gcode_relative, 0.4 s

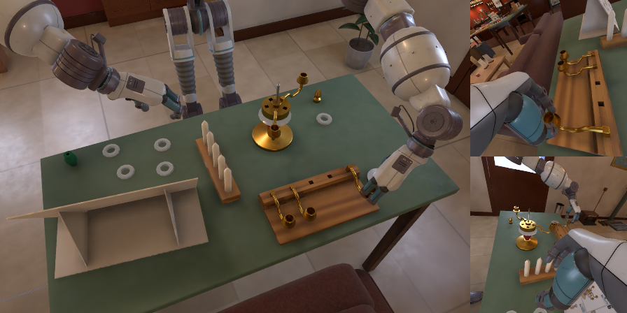R 536 -264 261, -28 17 -94, 49 87 1, 64, tips 22 16 153, 33 100 155, 9 100 154. L 880 253 97, -15 -1 -99, -52 85 7, 18, tips 22 -38 153, 35 -77 155, 9 -75 154. Base. Camera 1267 -291 941, -58 20 -79, 32 95 0

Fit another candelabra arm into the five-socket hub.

T1 G91 G1 X0.0 Y0.0 Z0.0 A0.0 B0.0 C0.0 S63.4
T2 G91 G1 X-0.4 Y-0.1 Z17.3 A0.2 B-0.8 C0.0 S3.0
T2 M100 (middle) 0.0 1.2 -0.5
